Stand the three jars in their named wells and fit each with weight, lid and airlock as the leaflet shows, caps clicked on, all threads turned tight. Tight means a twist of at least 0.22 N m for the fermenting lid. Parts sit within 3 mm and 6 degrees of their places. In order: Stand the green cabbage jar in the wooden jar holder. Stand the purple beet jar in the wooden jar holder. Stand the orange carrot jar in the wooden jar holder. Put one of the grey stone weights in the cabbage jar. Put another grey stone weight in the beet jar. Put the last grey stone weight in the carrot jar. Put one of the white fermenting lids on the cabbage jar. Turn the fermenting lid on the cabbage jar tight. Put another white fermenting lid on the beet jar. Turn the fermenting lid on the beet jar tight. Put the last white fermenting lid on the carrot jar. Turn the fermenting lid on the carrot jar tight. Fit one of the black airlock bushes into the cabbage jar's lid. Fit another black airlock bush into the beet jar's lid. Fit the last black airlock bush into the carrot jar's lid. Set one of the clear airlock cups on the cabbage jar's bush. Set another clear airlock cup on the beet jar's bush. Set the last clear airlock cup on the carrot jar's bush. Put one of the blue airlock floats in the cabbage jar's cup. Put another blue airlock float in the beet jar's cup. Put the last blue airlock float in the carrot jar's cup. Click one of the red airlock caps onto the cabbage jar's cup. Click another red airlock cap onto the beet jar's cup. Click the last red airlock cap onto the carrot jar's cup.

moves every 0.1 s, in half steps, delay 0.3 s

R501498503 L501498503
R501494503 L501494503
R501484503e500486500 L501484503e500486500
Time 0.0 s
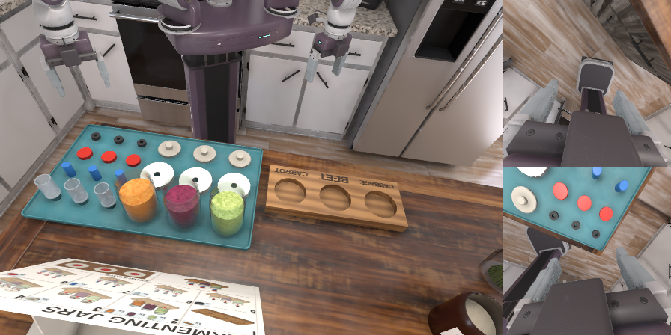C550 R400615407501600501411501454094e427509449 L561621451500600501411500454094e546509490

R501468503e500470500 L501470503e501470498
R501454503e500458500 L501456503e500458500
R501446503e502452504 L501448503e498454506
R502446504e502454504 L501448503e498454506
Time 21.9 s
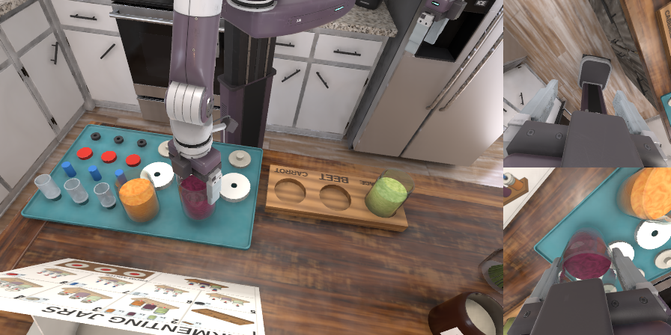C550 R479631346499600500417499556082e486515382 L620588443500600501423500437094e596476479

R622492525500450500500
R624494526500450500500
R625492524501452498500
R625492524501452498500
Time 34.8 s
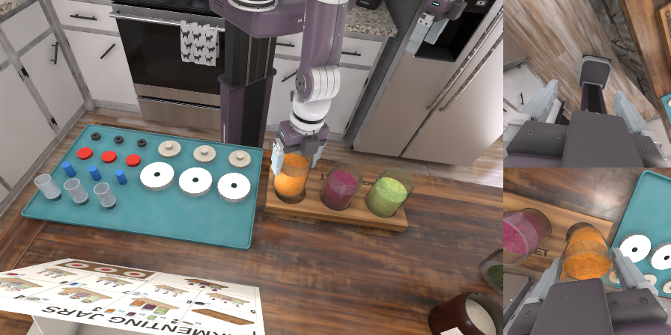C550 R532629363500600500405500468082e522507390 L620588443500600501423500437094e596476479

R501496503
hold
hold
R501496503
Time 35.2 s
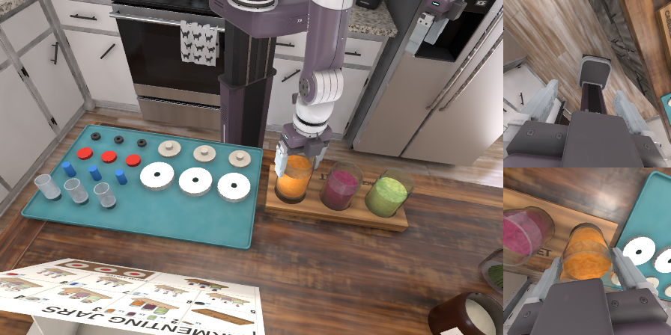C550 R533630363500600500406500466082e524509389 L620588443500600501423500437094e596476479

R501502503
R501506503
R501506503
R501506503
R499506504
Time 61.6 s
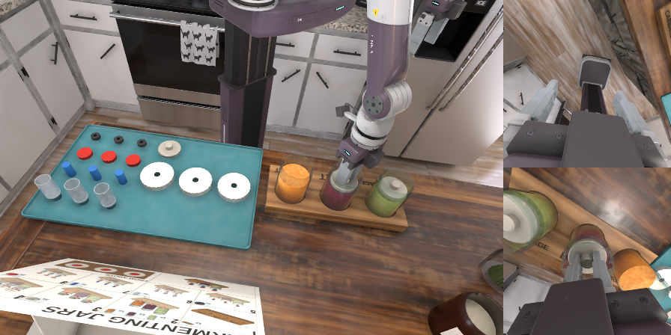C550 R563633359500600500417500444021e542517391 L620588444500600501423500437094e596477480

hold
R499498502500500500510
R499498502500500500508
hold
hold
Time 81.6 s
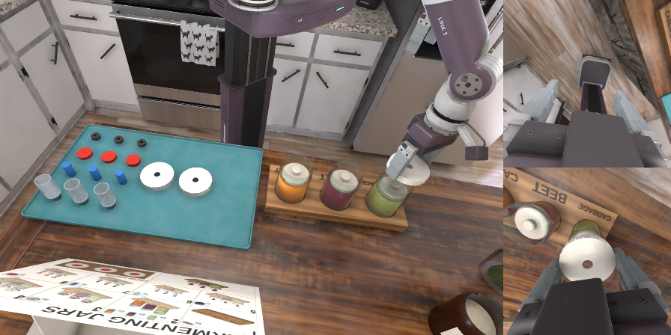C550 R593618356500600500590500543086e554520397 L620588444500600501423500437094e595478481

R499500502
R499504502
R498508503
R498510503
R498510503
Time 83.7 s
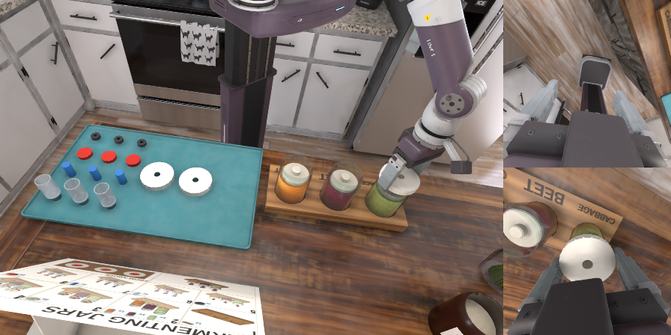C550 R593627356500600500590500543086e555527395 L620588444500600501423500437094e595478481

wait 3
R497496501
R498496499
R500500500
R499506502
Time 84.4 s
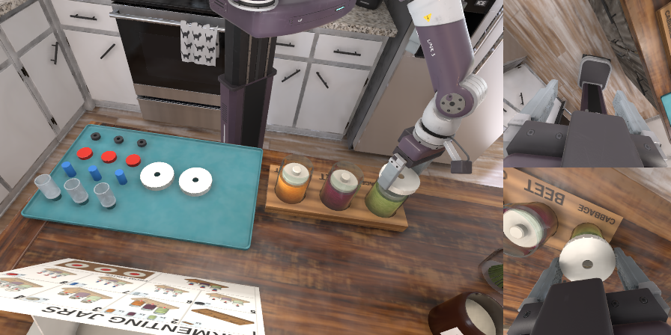C550 R593627356500600500590500543086e555526396 L620588444500600501423500437094e595478481

R499508502
R498510503
R498510503
R499498502
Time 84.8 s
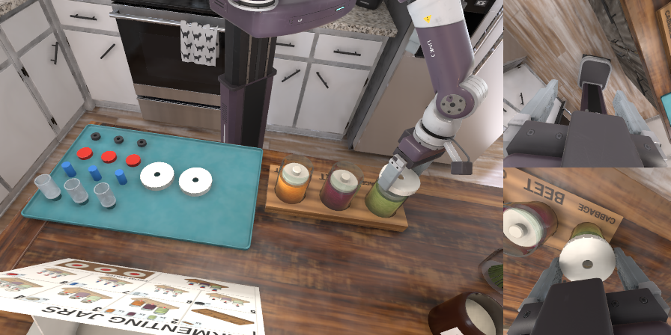C550 R593628355500600500590500543086e555527395 L620588444500600501423500437094e595478481

hold
hold
hold
hold
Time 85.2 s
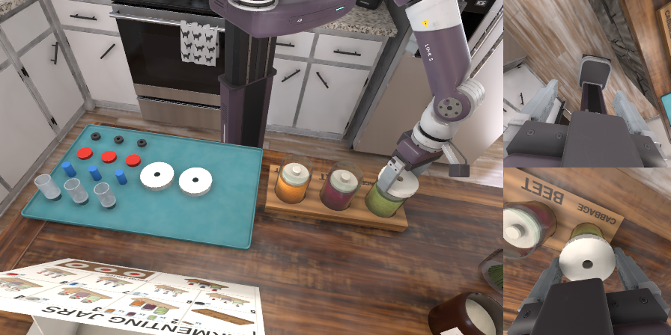C550 R593629355500600500590500543086e555528395 L620588444500600501423500437094e595478481

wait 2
R498500503
R498502503500506500500
R498502503500544500500
R498502503500586500500
R499504502500606500500
R499504502500610500500
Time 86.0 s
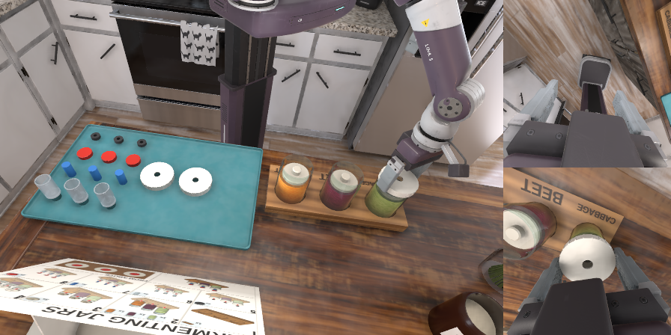C550 R593629355500600500592500538086e555528395 L620588444500600501423500437094e595478481

R499504502501612498500
R499504502501612498500
R499504502501612498500
R499504502499612497500
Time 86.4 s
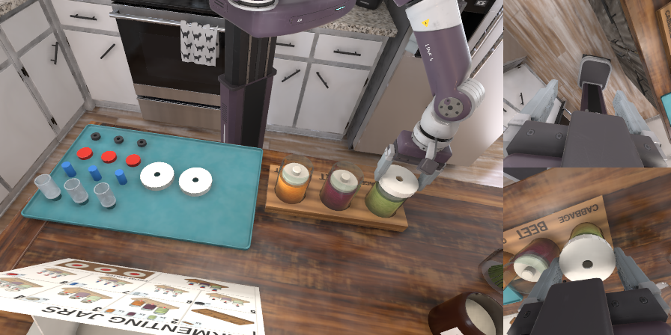C550 R593629355500600500594500465086e556528395 L620588444500600501423500437094e595478481

R499504502499612497500
R499504502499612497500
R499504502499612497500
R497504501499610497500
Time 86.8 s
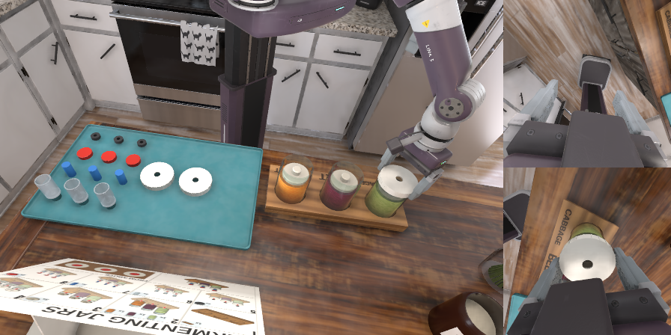C550 R593629355500600500539500408086e556529395 L620588444500600501423500437094e595478481

R497504501499612497500
R496504502500612500500
R496504502500612500500
R496504502501612498500
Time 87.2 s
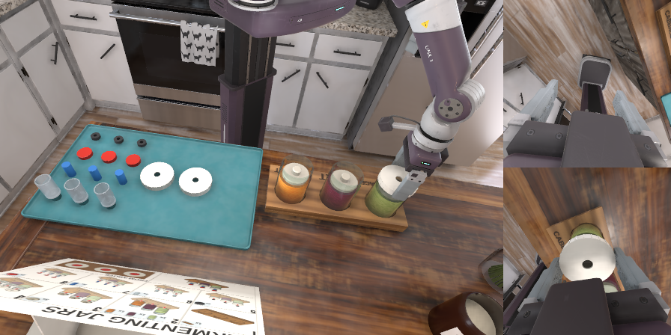C550 R593629355500600500471500404086e556529395 L620588444500600501423500437094e595478481

R496504502501610498500
R498504503501610498500
R498504503501612498500
R498504503499612497500
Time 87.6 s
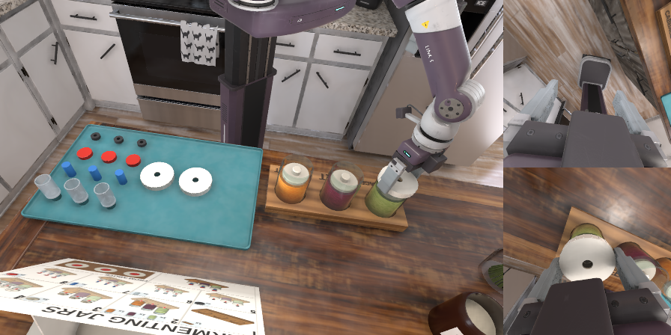C550 R593629355499600499407499464086e556529395 L620588444500600501423500437094e595478481

R498504503499612497500
R498504503499612497500
R498504503499612497500
R498504503499612497500
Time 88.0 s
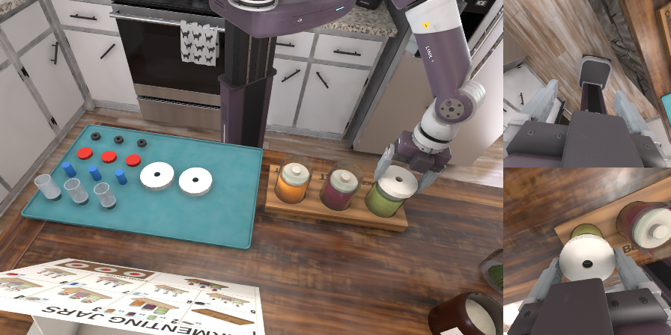C550 R593629355499600500409499542086e556529395 L620588444500600501423500437094e595478481

R498504503499610497500
R498504503498612496500
R498504503498612496500
R499504502498604499500
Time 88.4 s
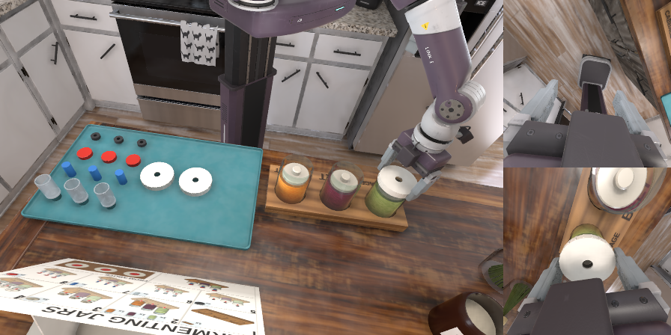C550 R593630355499600501467499594086e556530395 L620588444500600501423500437094e595478481

R499504502500566500500
R499504502498528499500
R498504503497506501500
hold
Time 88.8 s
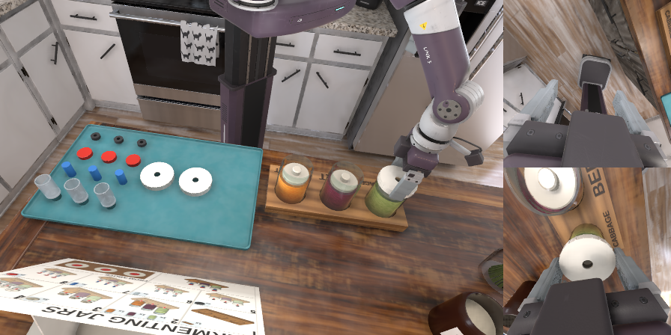C550 R593630355500600501540499592086e555529395 L620588444500600501423500437094e595478481

hold
R499500502
R499498502500500500510
hold
hold
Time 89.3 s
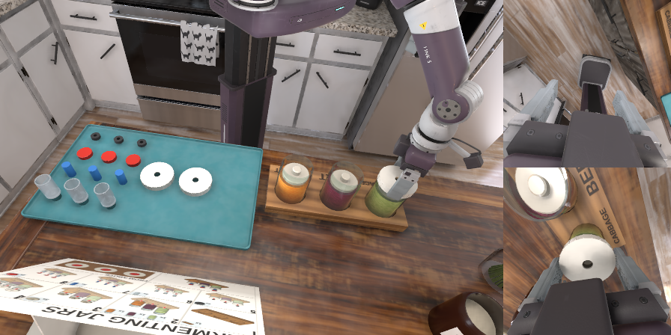C550 R593630355500600501545499589086e555529395 L620588444500600501423500437094e595478481

hold
R498498503499492502500
R498498503499454502500
R499498502500414500500
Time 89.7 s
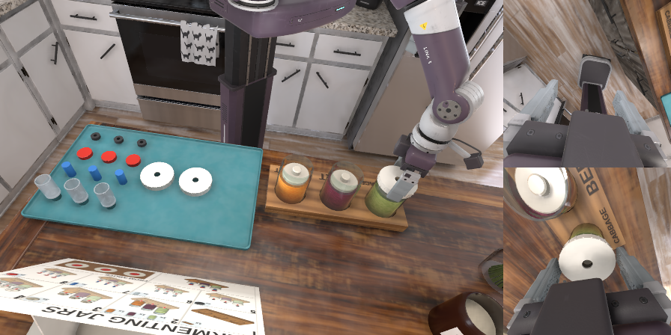C550 R593630355500600501545499589094e555529395 L620588444500600501423500437094e595478481

R499498502500392500500
R497498501498390499500
R499498502498388499500
R499498502499388502500
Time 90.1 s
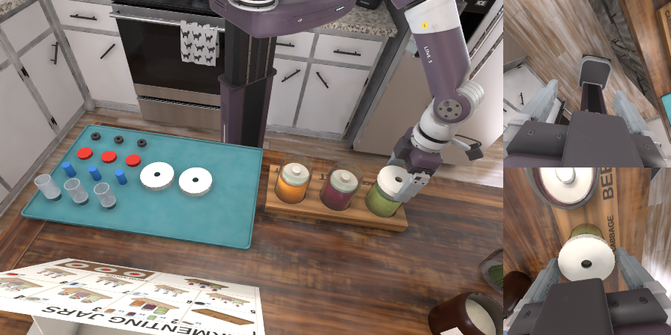C550 R593630355500600501505499600094e555529395 L620588444500600501423500437094e595478481

R499498502499388502500
R499498502499388502500
R499498502500388500500
R499498502500388500500
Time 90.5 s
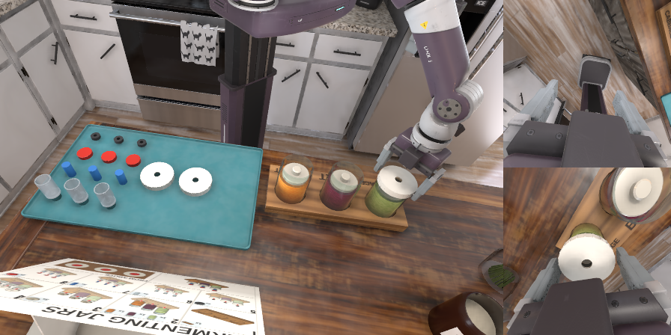C550 R593630355500600500431500572094e555529395 L620588444500600501423500437094e595478481

R497498501499388502500
R499498502499396502500
R499498502500434500500
hold
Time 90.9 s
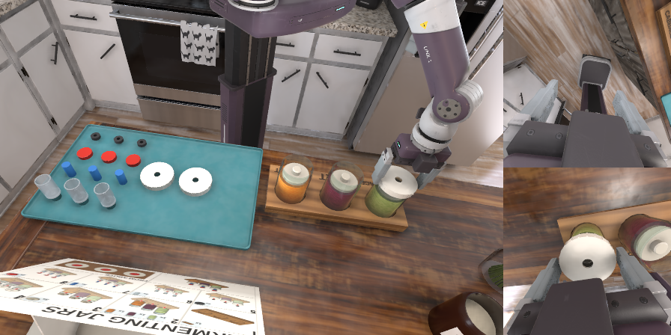C550 R593630355500600500400500510094e555529395 L620588444500600501423500437094e595478481

R499498502500496500500
R499498502500500500483
hold
R498498503
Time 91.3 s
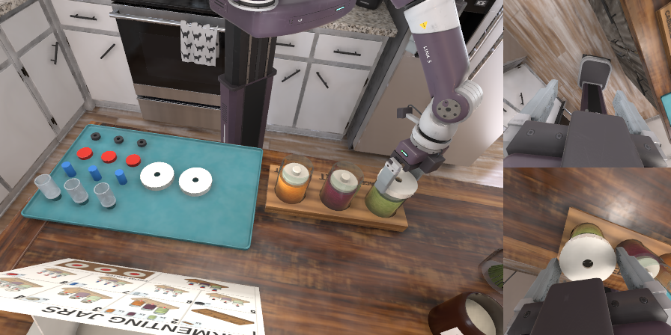C550 R593630355500600500408500461094e555529395 L620588444500600501423500437094e595478481

hold
R498500503
R498508503
R498518503500506500500
R497520505500538500500
R497520505502574501500
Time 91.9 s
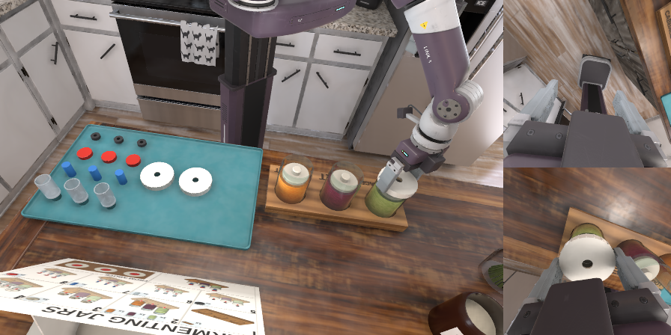C550 R593630355500600500408500461086e555529395 L620588444500600501423500437094e595478481

R497520505503592499500
R497520505503596499500
R497520505503596499500
R497520505503594499500
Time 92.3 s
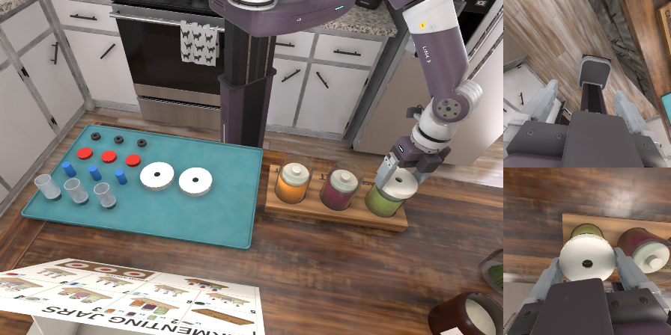C550 R593630355500600499400500494086e556530395 L620588444500600501423500437094e596478480

R497520505501596498500
R497520505501596498500
R498518503503596499500
R498518503503590499500
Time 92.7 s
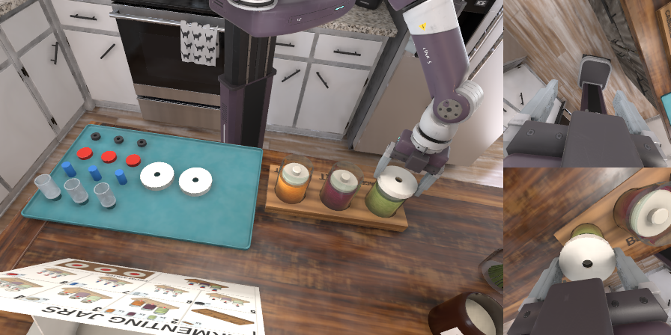C550 R593630355500600500419500558086e556530395 L620588444500600501423500437094e596478480

R497518505501570498500
R497520505501546498500
R498520503500532500500
R498520503500530500500
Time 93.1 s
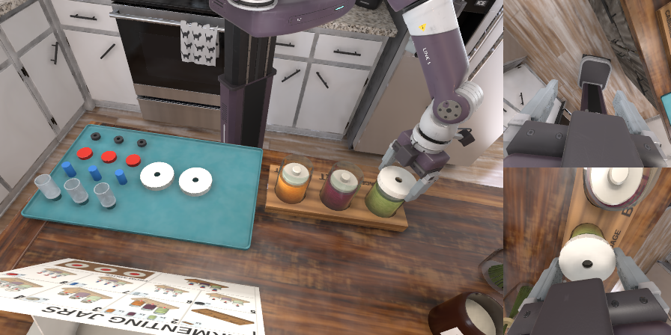C550 R593630355500600500471500596086e556531395 L620588444500600501423500437094e596478481

R498522503500530500500
R498522503500530500500
R498522503500530500500
R498524503500530500500
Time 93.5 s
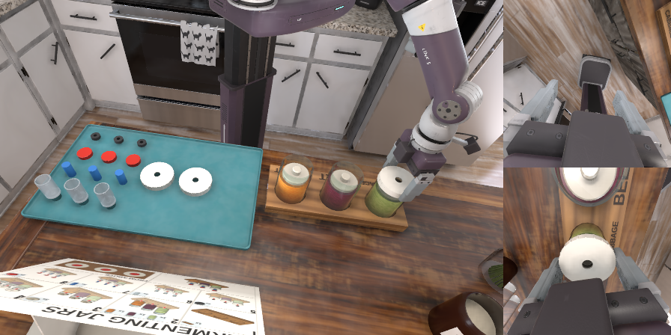C550 R593630355500600500495500600086e556531395 L620588444500600501423500437094e596478481

R498524503500524500500
R501500498500498500500
hold
hold
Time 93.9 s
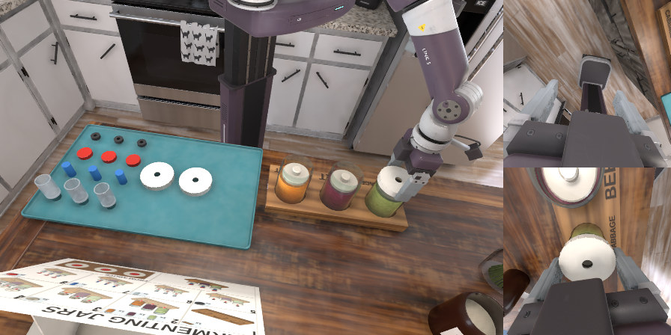C550 R593630355500600500514500599086e556531395 L620588444500600501423500437094e596478481

hold
hold
hold
R500500500500502500510
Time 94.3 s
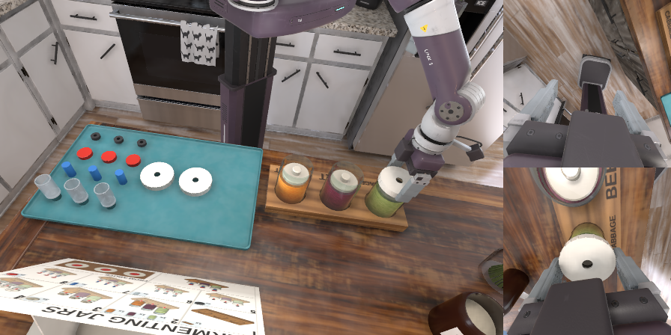C550 R593630355499600500511500599086e556531395 L620588443499600501423500437094e595478481

hold
R499500502500500500500
R498492503
R498484503
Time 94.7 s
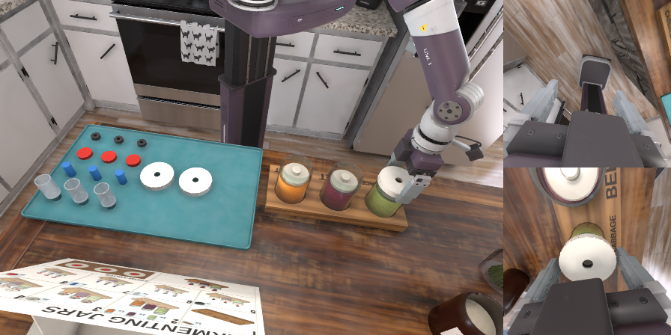C550 R593631355500600500512500599094e556531395 L620588444500600501423500437094e595478481

R493474503
R491466503500498500500
R479466503500496500500
R463472505500492500500
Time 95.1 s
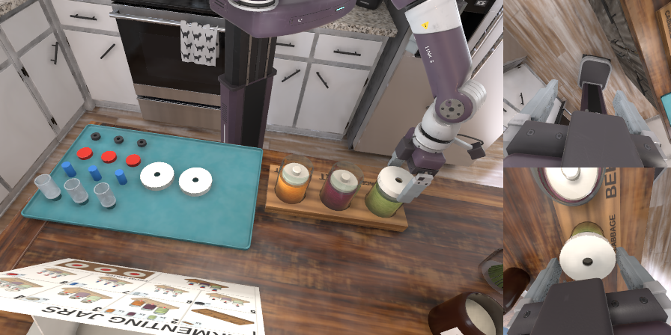C550 R593629355500600500512500599094e555529395 L620588444500600501423500437094e595478481

R442480508500488500500
R424484510500484500500
R406490513502480501500
R390496514501476503500
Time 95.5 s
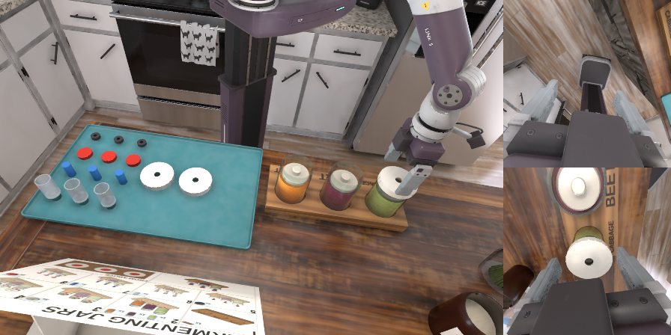C550 R588623355500600500507500600094e553522396 L620588444499600501423500437094e595478481

R380498515501474503500
R376498515499472502500
R375500516502472501500
R375500516502472501500
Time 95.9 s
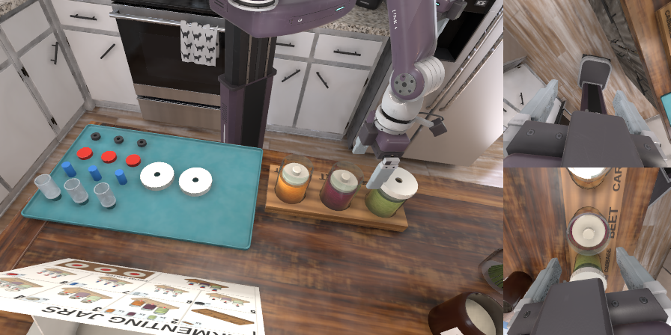C550 R568621358500600500492500600094e544511395 L620588444499600501423500437094e595478481

R375500516501472503500
R373500515501472503500
R375500516501472503500
R375502516499472502500
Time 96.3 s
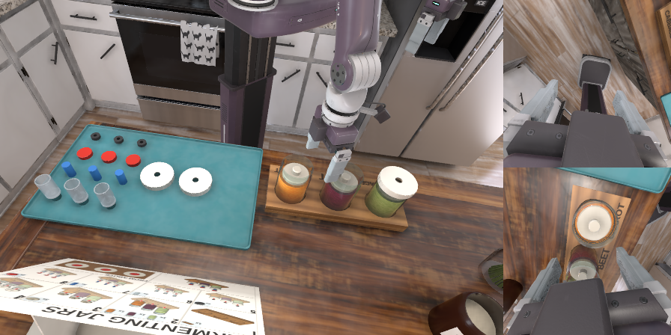C550 R542621361501600500472501596094e530504394 L620588444499600501423500437094e595478481

R375514516501472503500
R373528515501472503500
R372542517501472503500
R375552516499474504500
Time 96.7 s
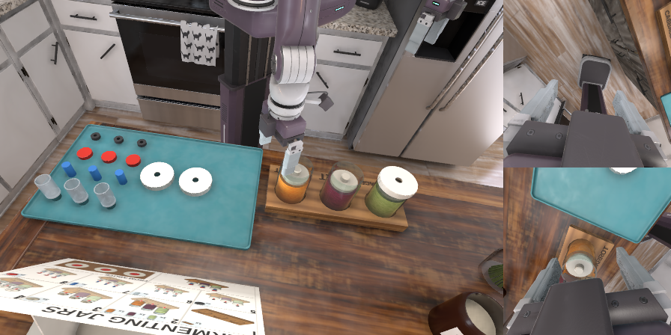C550 R520622364501600500455501589094e514501392 L620588443499600501423500437094e595478481

R383556515499476504500
R393554514499476502500
R410554513499480502500
R429554511501484503500
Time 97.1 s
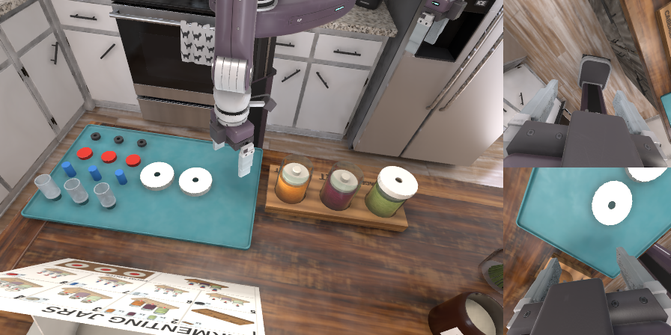C550 R491631367501600500437500578094e496506389 L620588443500600501423500437094e595478481

R449554509501490503500
R467550507499494502500
R483540504499496502500
R493526503
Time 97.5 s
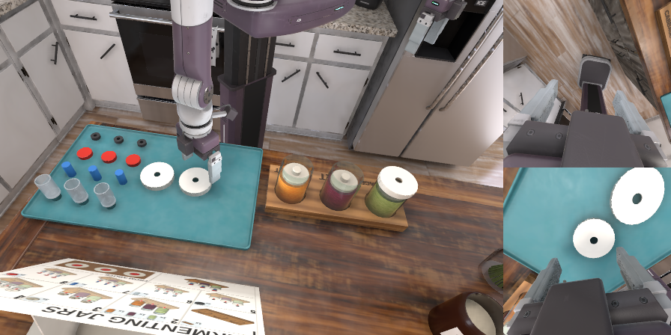C550 R474643369501600501427500568094e481517387 L619588443500600501423500437094e596478481

R498512503
R501504503
hold
hold
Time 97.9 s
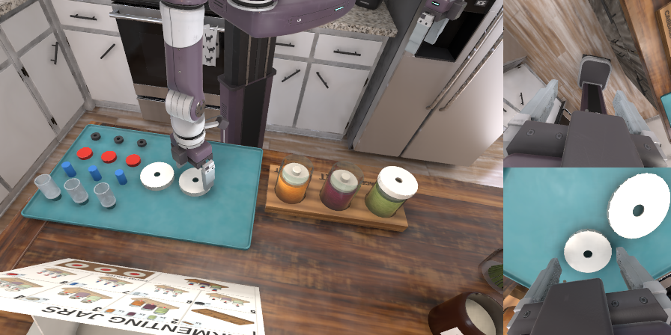C550 R471651370501600501425500566094e477525386 L620588443500600501423500437094e596478481

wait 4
R502498504
hold
hold
R498512503
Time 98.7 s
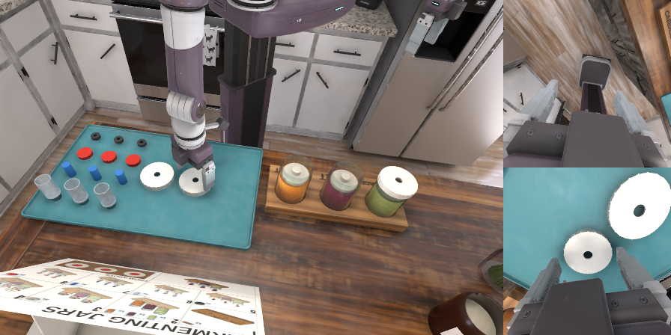C550 R471651369500600500425500567094e477526386 L620588443500600501423500437094e596478481

R498526503
R499532504
R501528503
R499518504
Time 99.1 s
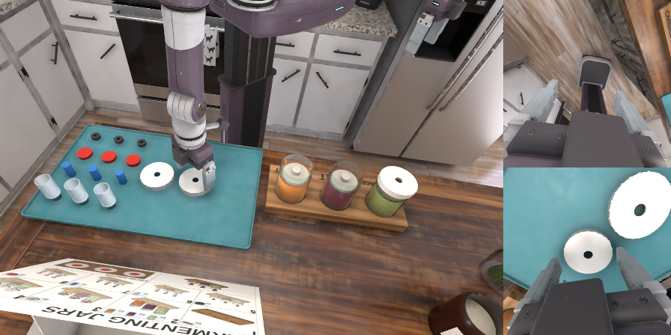C550 R471652370500600500425500567094e477527386 L620588443500600501423500437094e596478481

hold
hold
hold
hold
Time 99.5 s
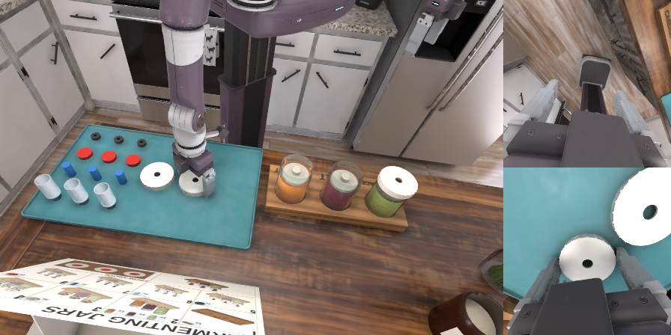C550 R471658370501600501425500567094e476533385 L620588443500600501423500437094e596478481

R502498501499500502483
hold
hold
hold
